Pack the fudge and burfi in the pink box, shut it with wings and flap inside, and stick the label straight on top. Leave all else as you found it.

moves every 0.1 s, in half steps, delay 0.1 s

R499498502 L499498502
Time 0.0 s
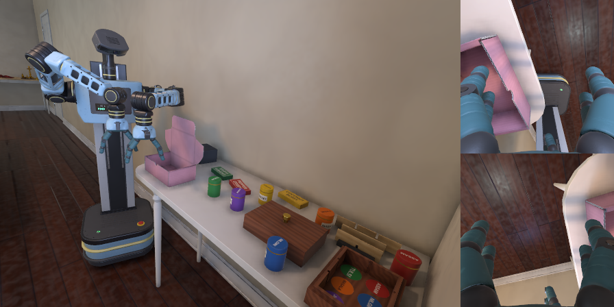C519 R392582480500600500589500546112t519434631i519566631m481566631r481434631e322498489 L427582461500600500411500454112t519566631i519434631m481434631r481566631e437528538

R499494502 L499494502
R499482502e501486498 L499482502e497484498
R499464502e501468498 L498462503e497466498
R497444500e501450498 L498444503e497448498
R496430502e500440500 L498428503e497438498
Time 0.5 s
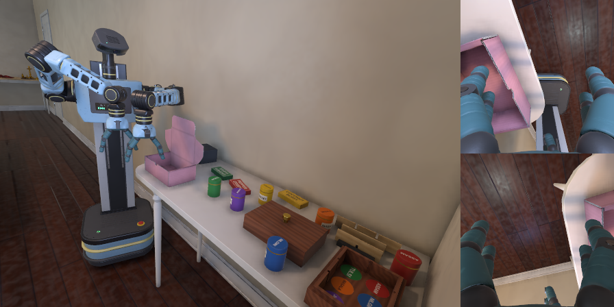C519 R393580480500600500589500546112t519434631i519566631m481566631r481434631e322496489 L427580461500600500411500454112t519566631i519434631m481434631r481566631e437526538

R496428502e500438500 L498428503e495438496
R499432502e500440500 L499432502e495438496
R499436502e501444498 L499438502e495442496
R499440502e503446500 L499440502e495442496
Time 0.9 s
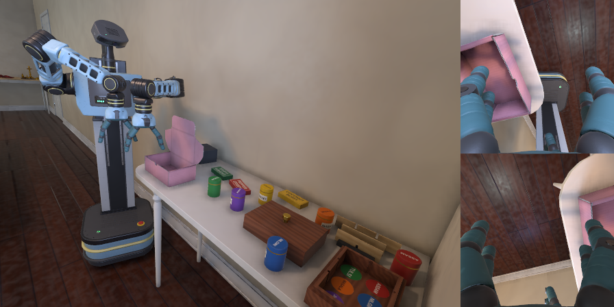C519 R392569480500600500589500546112t519434631i519566631m481566631r481434631e321486489 L427569461500600500411500454112t519566631i519434631m481434631r481566631e437516538

R499446502e504448498 L499446502e497448498
R499458502e505454496 L498458503e497454498
hold
hold
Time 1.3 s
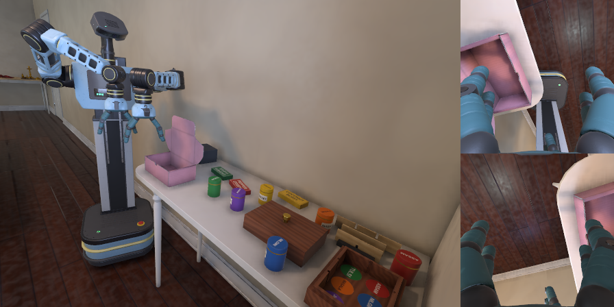C519 R392561480500600500589500546112t519434631i519566631m481566631r481434631e321478489 L427561461500600500411500454112t519566631i519434631m481434631r481566631e437508538

hold
hold
hold
hold
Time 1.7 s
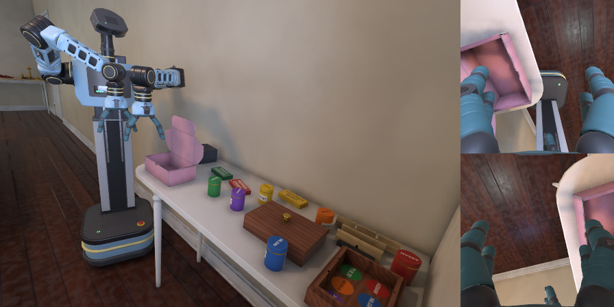C519 R393560480500600500589500546112t519434631i519566631m481566631r481434631e322476489 L427560461500600500411500454112t519566631i519434631m481434631r481566631e438506538

R498498503e493522480
Re482550457
Re476580439
Re474600435
Re477612440
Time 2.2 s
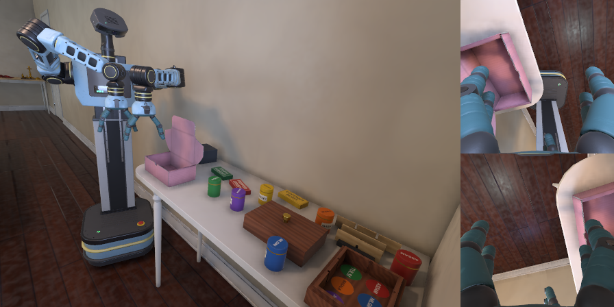C519 R393560481500600500589500546112t519434631i519566631m481566631r481434631e320481484 L427560462500600500411500454112t519566631i519434631m481434631r481566631e438506538

Re484620451
Re490624463
Re496628475
Re501614486
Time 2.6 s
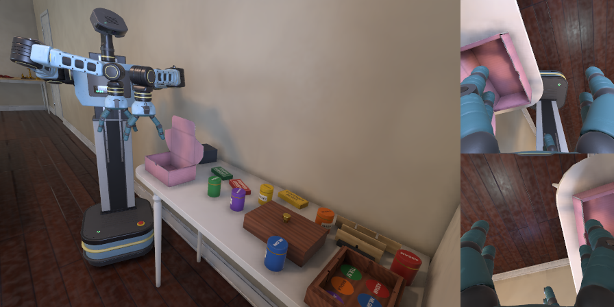C519 R393559481500600500589500546112t519434631i519566631m481566631r481434631e316503475 L427560461500600500411500454112t519566631i519434631m481434631r481566631e438506538

L499498502
R497500500
hold
hold
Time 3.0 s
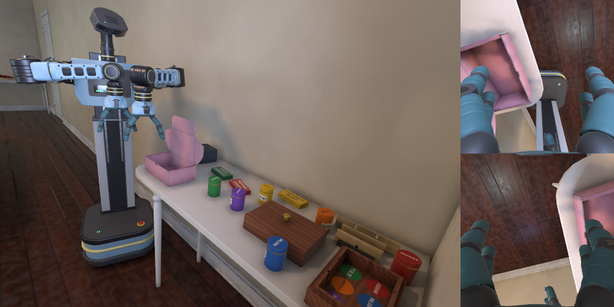C519 R392560480500600500589500546112t519434631i519566631m481566631r481434631e316512474 L427560461500600500411500454112t519566631i519434631m481434631r481566631e438505538

hold
hold
R496512499525502486500t500511500i500490500m500490500r500510500 L490514507497472520500t500489500i500511500m500511500r500489500
R491522498552506471500t500512500i500488500m500488500r500512500 L480526510496442542500t500488500i500512500m500512500r500488500
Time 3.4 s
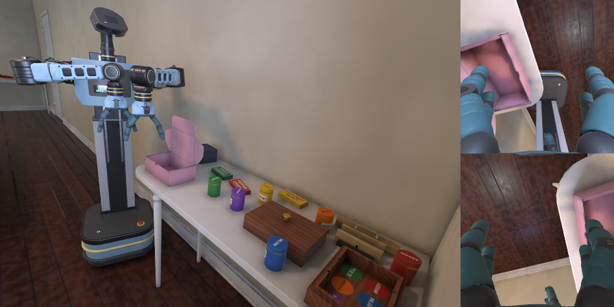C519 R392560481500600500589500546112t519435631i519565631m481565631r481435631e316512474 L427560461500600500411500454112t519566631i519434631m481434631r481566631e438505538

R488524493571510456500t500511500i500489500m500489500r500511500 L473534510495418564500t500489500i500511500m500511500r500489500
R486516489577516448500t500511499i500490499m500490499r500510499 L466530505495410574500t500489500i500511500m500511500r500489500
R483500482574520441500t500503500i500496500m500496500r500504500 L462520497493410580500t500489500i500511500m500511500r500489500
R481484478571524436500t500515500i500477500m500477500r500523500 L459506492491412583500t500489500i500511500m500511500r500489500
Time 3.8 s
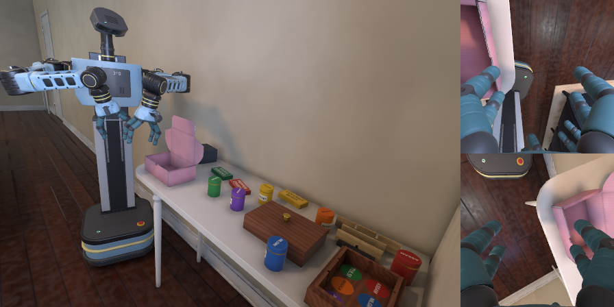C519 R392563480522592534587466535084t519451631i519551631m481551631r481449631e306521472 L422565462471595491440475424084t519549631i519449631m481449631r481551631e444511543

R478468469564530431500t500503500i500496500m500496500r500504500 L459488482487414588500t500489500i500511500m500511500r500489500
R476454462560534427500t500517499i500476498m500476498r500524498 L460470473483416590500t500489500i500511500m500511500r500489500
R470440453554540425500t500496500i500506499m500506499r500494499 L466452465475418591500t500489500i500511500m500511500r500489500
R468430446549546424500 L474436461470418590500t500488500i500511500m500511500r500489500
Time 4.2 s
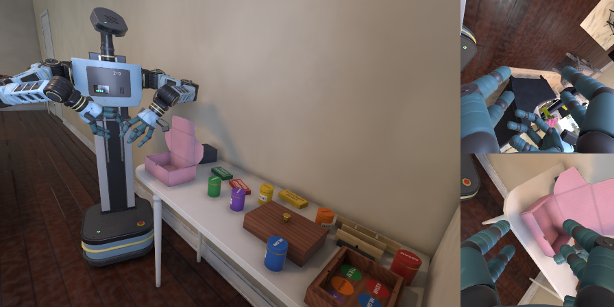C519 R390558476557561555571430505056t519463631i519535632m481535632r481465632e289533473 L415563458442574465495454411057t519535631i519462632m481462632r481538632e452520553

R463420440542552427500t500491500 L486420459467416588500t500488500i500512500m500512500r500488500
R464418435536556432500 L496412462469416582500t500488500i500512500m500512500r500488500
R467428438528554446500 L505420474476424569500t500494499i500512499m500512499r500488499
R472444444520550460500 L509436484482436557500t500496499i500506499m500506499r500494499
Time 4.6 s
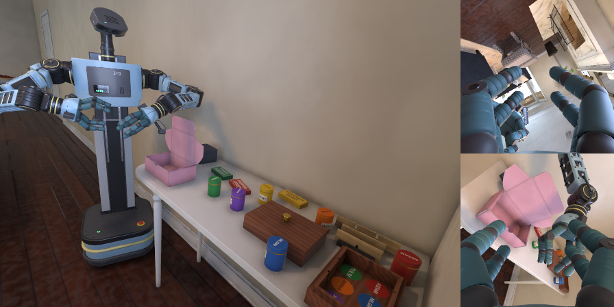C519 R385545467587523545537412472075t519454631i519546631m481546631r481455631e273542479 L413551451441538429553452430028t519520632i519476632m481476632r481524632e457528564

R478456449517544470500 L509452492490446547500t500497499i500504499m500504499r500496499
R482462454514542478500 L504458495493454542500t500499500i500502500m500502500r500498500
R481470448515544484500e475506514 L502464501499454544500t500495498i500509497m500509497r500491497e505356484
R478478439519552492500e460496517 L511472508507450550500t500500501i500501500m500501500r500499500
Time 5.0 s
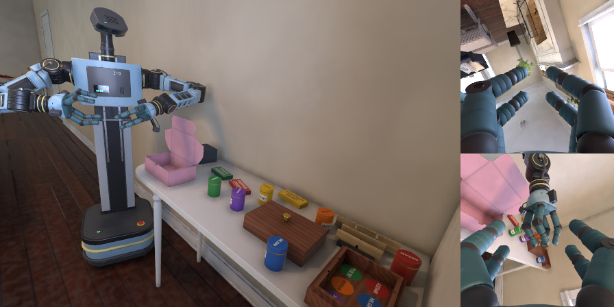C519 R382538458597505523515411458076t519454631i519546631m481546631r481454631e265546485 L414543448457521412581466452020t519518631i519481631m481481631r481519631e460523569

R476486432522556497500 L522484514515442554500t500496499i500506498m500506498r500494498
R474496435524556505500 L527502520523444552500t500502501i500497501m500497501r500503501
R476508442523552512500 L521516526529448552500
R477518448522548517500e460388477 L511524528533456550500t500503501
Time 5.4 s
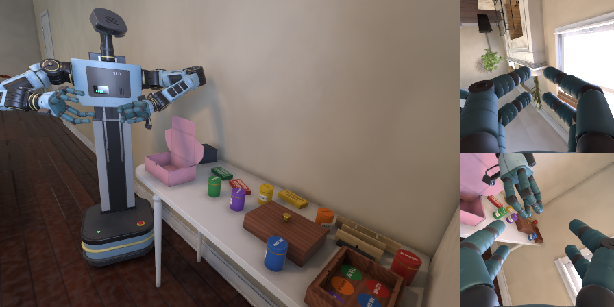C519 R379536447600503496501416446076t519454631i519546631m481546631r481454631e258543487 L416540450476517404597494475015t519516630i519485630m481485630r481516630e459502566

R478520456522542517500e472364471 L501528528531462546500e487468490
R473524462521536518500 L494528528528470539500e492482494
R468528469520530520500 L490528527526474535500
R469532472520526520500 L487526528523478532500
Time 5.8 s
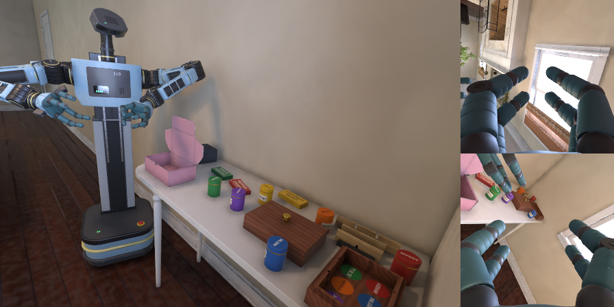C519 R377539441596514476495423437076t519454631i519546631m481546631r481454631e253525483 L417545454490528405598520496019t519518631i519482631m481482631r481518631e457495565

R468532473519524522500 L487524528523480532500
R470532473518524523500 L487524528522482531500
R470536477518524526500 L486526529524482531500e498498499
R466540482520522530500e534398501 L479530534528480533500e500498497
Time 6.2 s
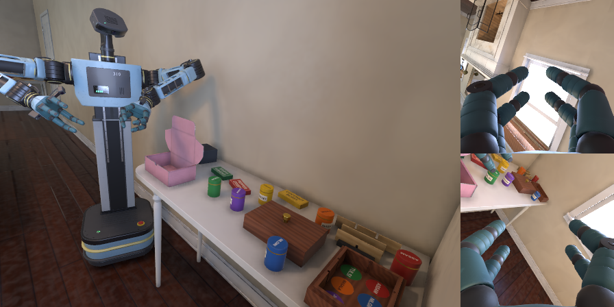C519 R373545437591526467495429430076t519454631i519546631m481546631r481454631e254507481 L415549457495538408593536510019t519518631i519482631m481482631r481518631e457494565

R461542486522522531500e532414504 L476532539531480536500
R461542488523522532500e525438504 L473534542531478536500
R460544493524522531500e518460503 L470534543532478537500
R456546502528522533500e508478503 L466538549534476538500
